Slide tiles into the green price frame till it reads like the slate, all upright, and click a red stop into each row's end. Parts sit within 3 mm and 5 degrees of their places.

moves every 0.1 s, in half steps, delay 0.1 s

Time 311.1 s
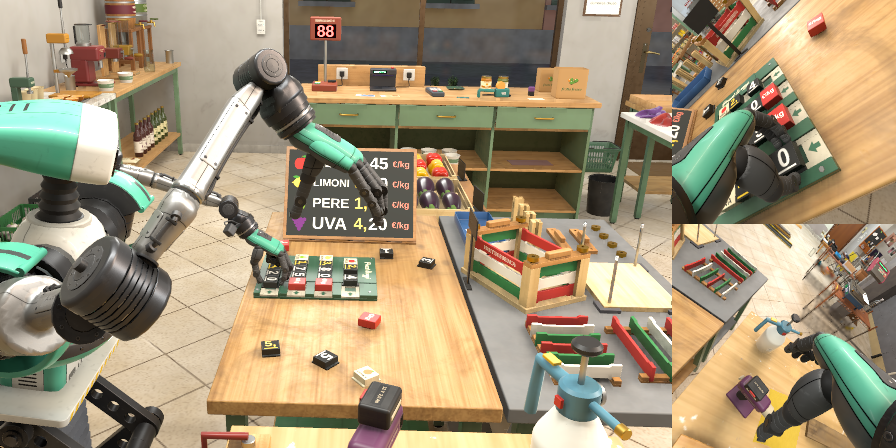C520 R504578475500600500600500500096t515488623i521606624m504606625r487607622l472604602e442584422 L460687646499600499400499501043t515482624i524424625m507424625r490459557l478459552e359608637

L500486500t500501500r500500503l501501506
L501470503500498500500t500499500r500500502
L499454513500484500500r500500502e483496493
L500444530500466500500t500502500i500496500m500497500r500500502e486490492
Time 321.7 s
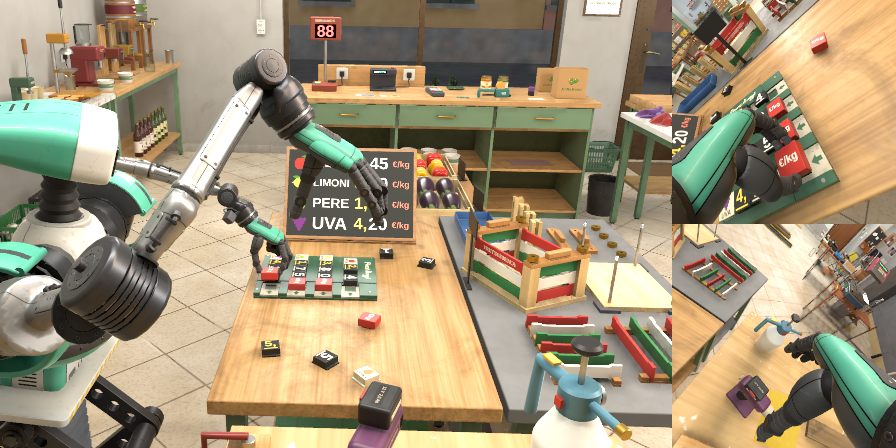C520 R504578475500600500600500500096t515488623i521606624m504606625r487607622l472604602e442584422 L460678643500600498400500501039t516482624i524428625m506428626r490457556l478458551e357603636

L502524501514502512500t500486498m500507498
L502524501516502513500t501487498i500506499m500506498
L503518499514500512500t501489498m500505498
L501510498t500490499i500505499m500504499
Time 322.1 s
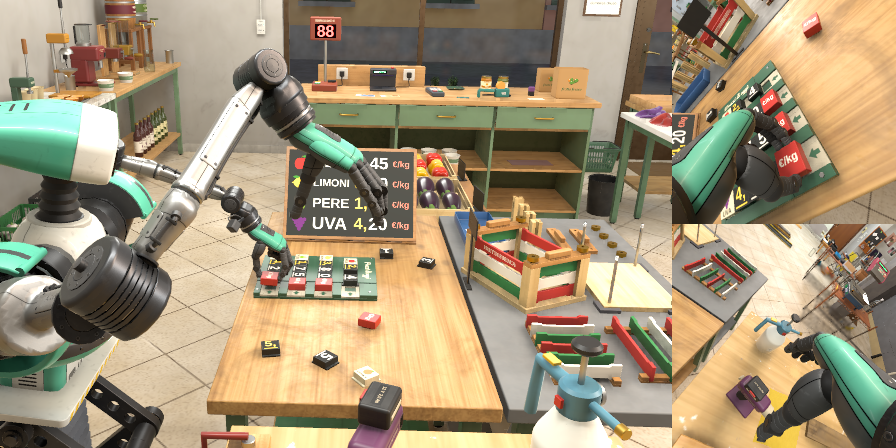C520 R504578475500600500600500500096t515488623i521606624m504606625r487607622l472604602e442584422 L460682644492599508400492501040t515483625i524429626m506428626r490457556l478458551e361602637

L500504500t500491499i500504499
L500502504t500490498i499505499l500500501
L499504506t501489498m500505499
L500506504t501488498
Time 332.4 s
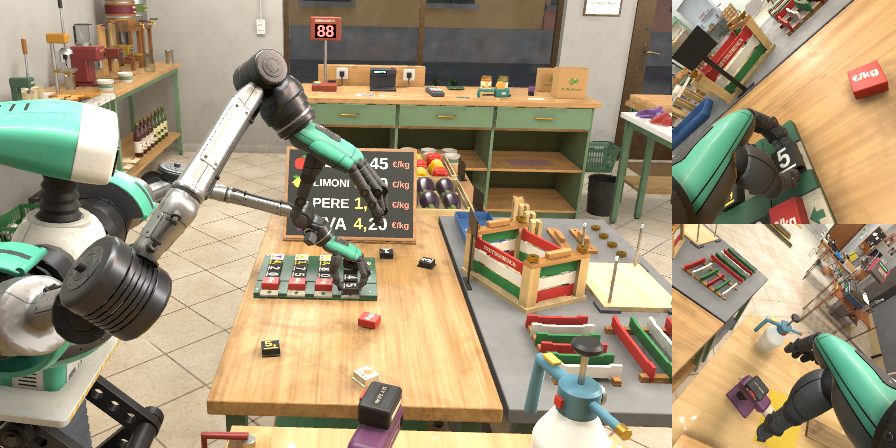C520 R504578475500600500600500500096t515488623i521606624m504606625r487607622l472604602e442584422 L512687638506600501400506501032t515476624i524429625m507429625r490457556l478458551e402620641

L503502511
L503502520
L502502529
L500502532t502485496i499508498m499508497
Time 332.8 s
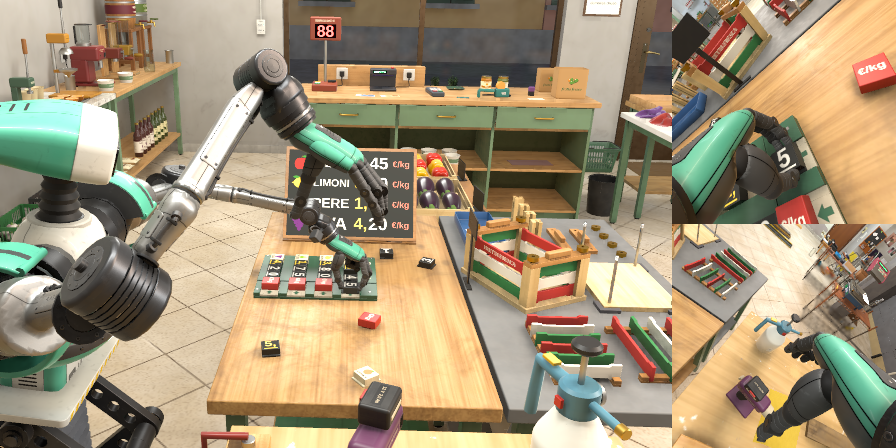C520 R504578475500600500600500500096t515488623i521606624m504606625r487607622l472604602e442584422 L512687641500600501400500501032t515476624i524429625m507429625r490457556l478458551e406622640

L499502527t501495499i500503499m500503499
L499500518t500501500i500499500m500499500
L501500510i500499500m500499500
Lt499501500i500498500m500498500
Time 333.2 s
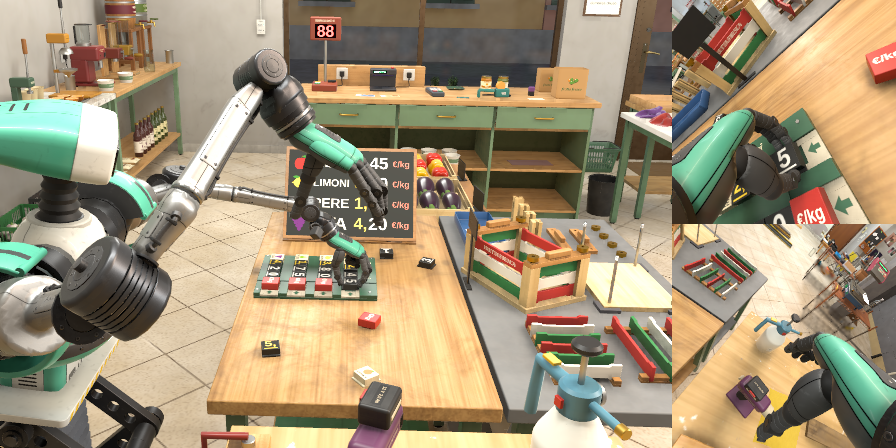C520 R504578475500600500600500500096t515488623i521606624m504606625r487607622l472604602e442584422 L512687646500600501400500501035t516478624i524428625m507428625r490457556l478458551e406622640

L500500500t500502500i500497500m500497500
Lt499506500i500495500m500495500r500501501l500501501
Lt499507500r500501502l500500503
Lt499506500i500498500r500502506l500502505
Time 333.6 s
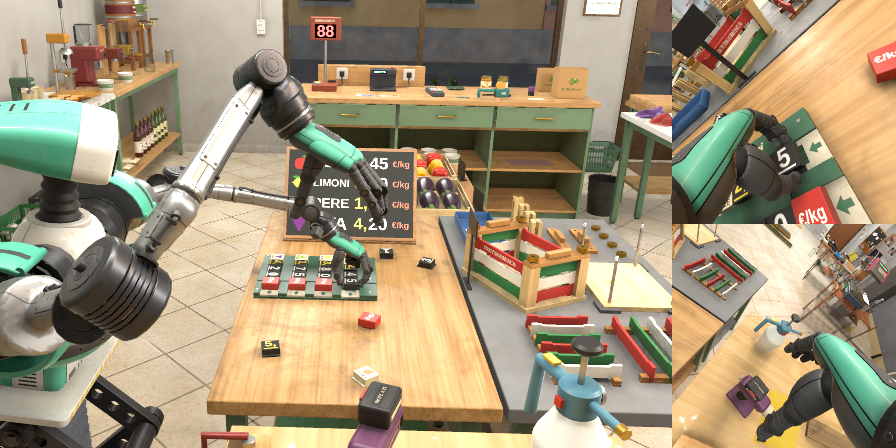C520 R504578475500600500600500500096t515488623i521606624m504606625r487607622l472604602e442584422 L512688646499600501400499501043t515481624i524424625m507424625r490457556l478459552e407622640

L500498500t500504500r500501504l500501503
L500486500r500501507l501502504
L500470496500502500500t500501500r500501505
L503450479500508500500t500498500r500501503l501501503
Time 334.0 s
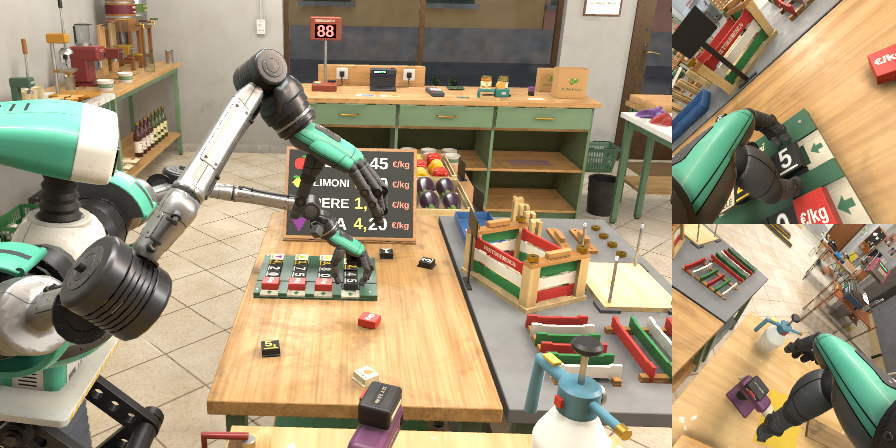C520 R504578475500600500600500500096t515488623i521606624m504606625r487607622l472604602e442584422 L513686646499600501400499501049t515486624i524423625m507422625r490459563l478461557e406622640

L509440455500516500500t500502500i500496500m499497500r500500502
L520452419500524500500t500504500i500494500m499495500r500500501
L528472388500528500500
L532490373500530500500
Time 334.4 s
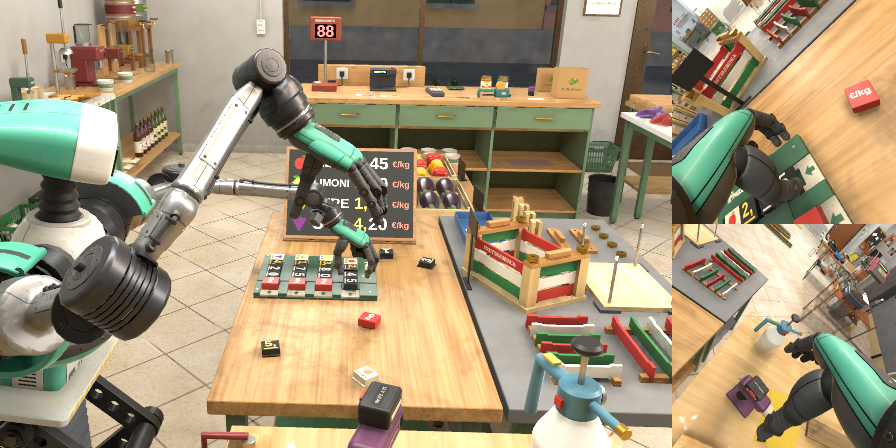C520 R504578475500600500600500500096t515488623i521606624m504606625r487607622l472604602e442584422 L516676633500600501401500514055t515488624i524418625m506419625r490460566l479461559e407621640

L532500373500530500500e546506482
L527506387497528501500e546510480
L521508404497524501500e541512479
L514510434498516499500
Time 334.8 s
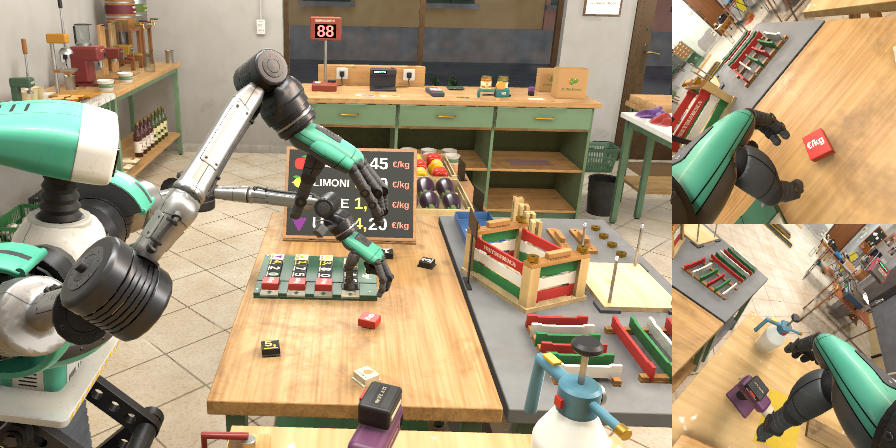C520 R504578475500600500600500500096t515488623i521606624m504606625r487607622l472604602e442584422 L522676607500600501406499535057t515489624i524417625m506417625r490460566l479461559e417623636

L510506462498510499500
L504504484
L500502496500502500500
hold
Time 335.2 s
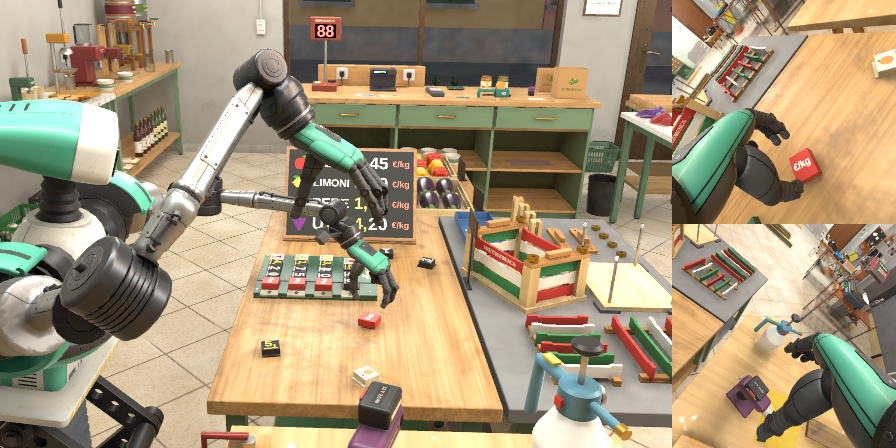C520 R504578475500600500600500500096t515488623i521606624m504606625r487607622l472604602e442584422 L524677600500600500409500541057t515489624i524417625m506417625r490460566l479461559e422624634

hold
hold
L502518501500498500500
L503536504500496500500
L501544503
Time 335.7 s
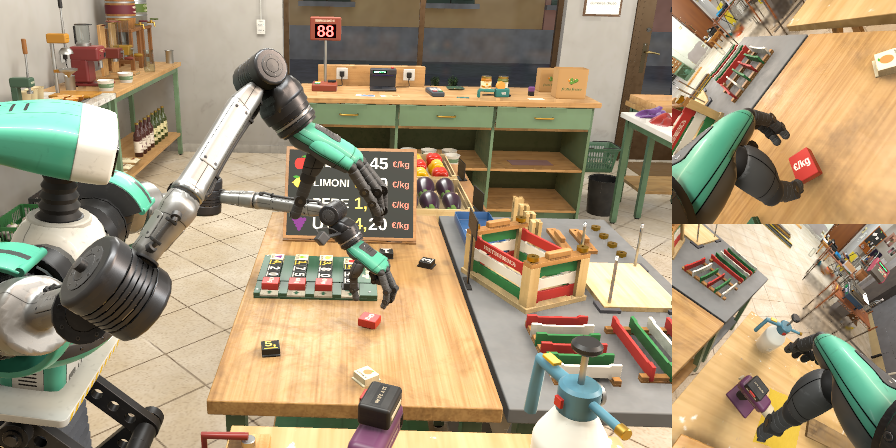C520 R504578475500600500600500500096t515488623i521606624m504606625r487607622l472604602e442584422 L524678600500600500409500541057t515489624i524417625m506417625r490460566l479461559e422625634

L500542500t500496500i500503500m500503500
L500536500t500493500i500509500m500508500
L500524500i500511500m500510500
L500512500t500496500i500505500m500505500
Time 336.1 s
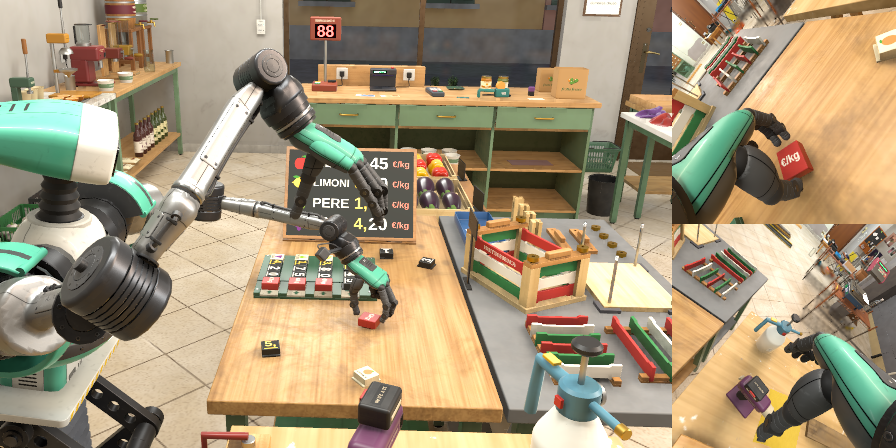C520 R504578475500600500600500500096t515488623i521606624m504606625r487607622l472604602e442584422 L524688600500600500408500540051t515486624i524421625m506421625r490460566l479461559e422627633

L500504500t500496500i500503500m500503500
Li499501500
Lt501488498i499505499m500505498r500500497l500499498
Lt502480496i499509498m500509497l501500497
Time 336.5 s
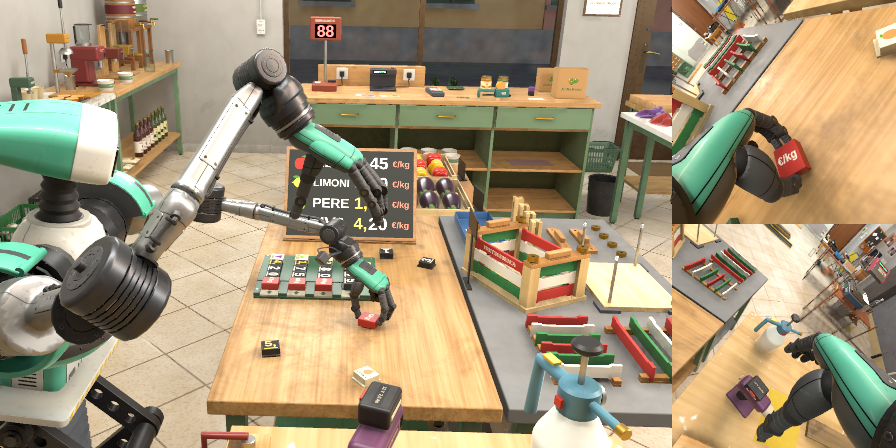C520 R504578475500600500600500500096t515488623i521606624m504606625r487607622l472604602e442584422 L524689600500600500408500540042t515483624i524426625m506426625r490460566l479461559e422628633

Lt501480496i499510498m500509497r500500497l501500497
L500498500t501479495i499511498m500511497r500500497l501499498
L498488499r500500497l501500498
L499474502r500500497l500500498
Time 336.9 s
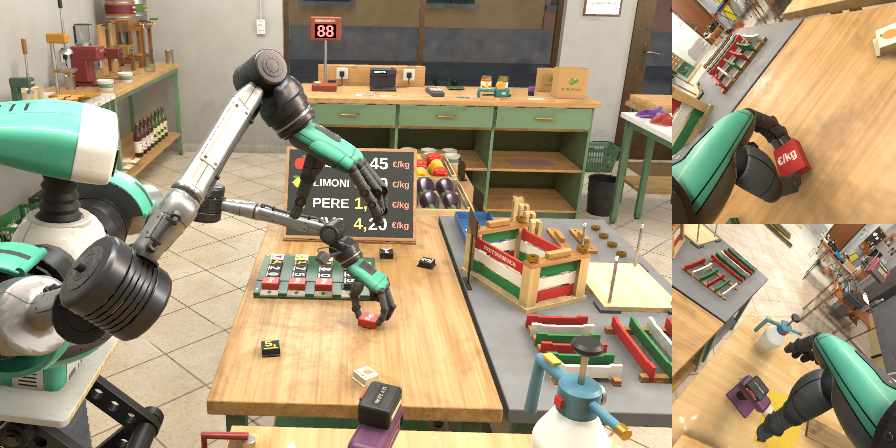C520 R504578475500600500600500500096t515488623i521606624m504606625r487607622l472604602e442584422 L524689600500600500408500540039t515481624i524427625m506427625r490460562l479460555e422628633

L497452510500494500500r500500497l500500498
L492440523500486500500
L480448556500478500500r500499498l500499498
L472466587500472500500
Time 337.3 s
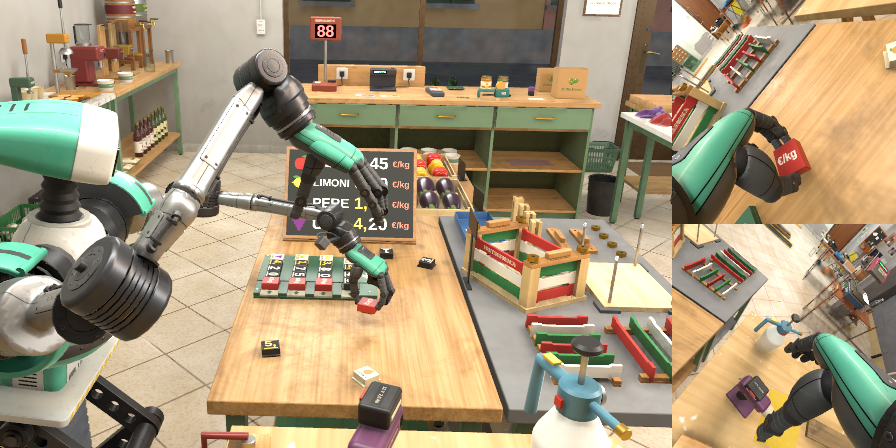C520 R504578475500600500600500500096t515488623i521606624m504606625r487607622l472604602e442584422 L523679604500600500406500533039t515481624i524427625m506427625r490460559l479460553e420625634

L466486602500470500500
L466500602500470500500r499499499l500499499
L470508591500472500500
L476514576500478500500
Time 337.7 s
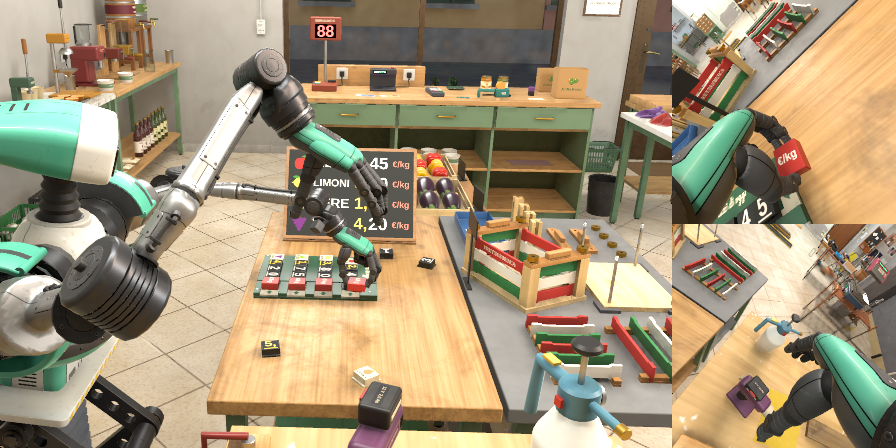C520 R504578475500600500600500500096t515488623i521606624m504606625r487607622l472604602e442584422 L516677626500600500401500511039t515481624i524427625m506427625r490459557l478459551e410622639

L484514553500484500500r500499499
L490510531500490500500
L495504513
hold
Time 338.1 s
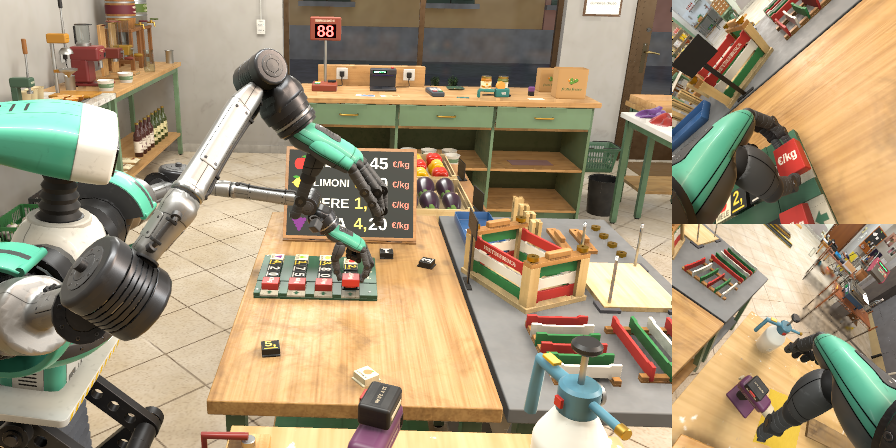C520 R504578475500600500600500500096t515488623i521606624m504606625r487607622l472604602e442584422 L513679636500600500400500501039t515481624i524427625m506427625r490458556l478459551e405620641

hold
L500512500507500495500
L500524500512500491500t502478495i499512498r500499499
L498524499513500489500
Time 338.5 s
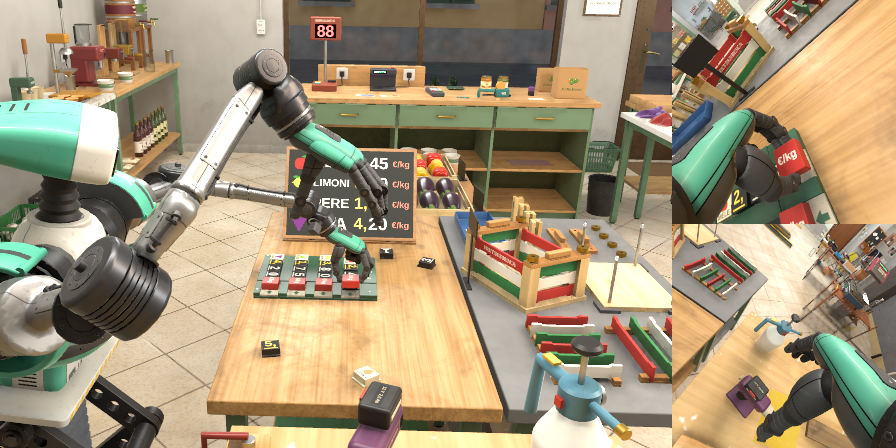C520 R504578475500600500600500500096t515488623i521606624m504606625r487607622l472604602e442584422 L513681636503600503400503501039t515481624i524427625m506427625r490458556l478459551e404620641

L496518500511500488500
L496510511
L499504527t501480496i499510498
L500498532t501481496m500510498
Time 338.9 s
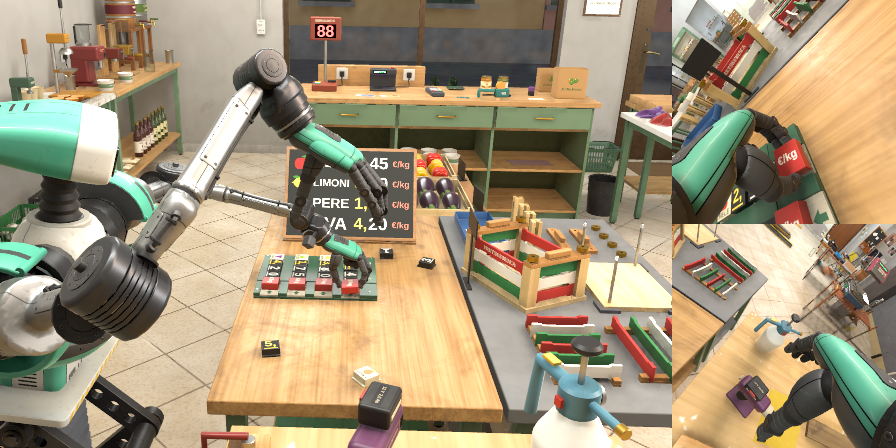C520 R504578475500600500600500500096t515488623i521606624m504606625r487607622l472604602e442584422 L512684638509599510400509502039t515481624i524428625m506427625r490457556l478459551e402620641

L500500532t501482496i499509498m500509498
L500502525t501482497
L499502513t501483497i499508498
L500504504t501484497m499508498
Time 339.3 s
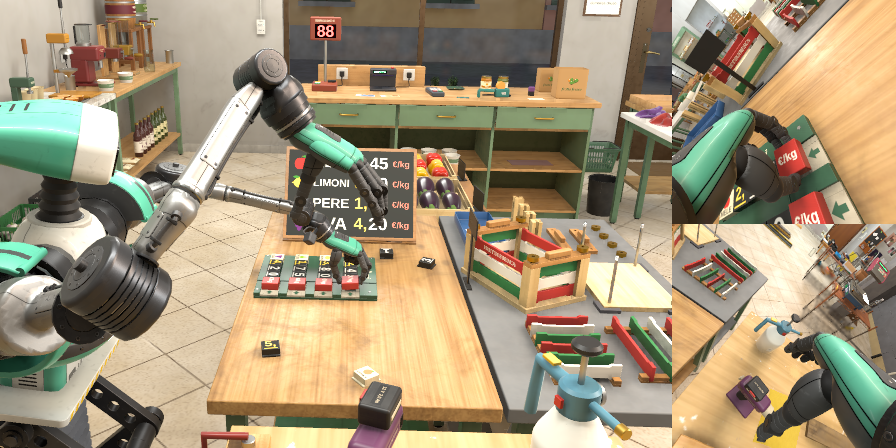C520 R504578475500600500600500500096t515488623i521606624m504606625r487607622l472604602e442584422 L512685644509599509400509501039t515481624i524428625m507427625r490457556l478459551e402620641

L500508500i499507499
L495506497
L491502495498500503500i499508499
L497502498492500510500
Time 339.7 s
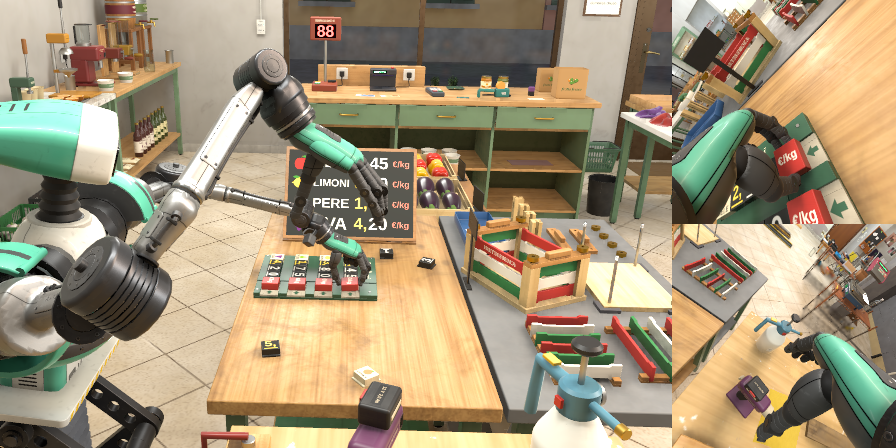C520 R504578475500600500600500500096t515488623i521606624m504606625r487607622l472604602e442584422 L512686644509599509400509502039t515481624i524427625m506427625r490457556l478459551e402621641

L501504503486498513500
L504506505486498513500t502486497
L504506505490500510500e526502494
L502508501494500506500t502487498
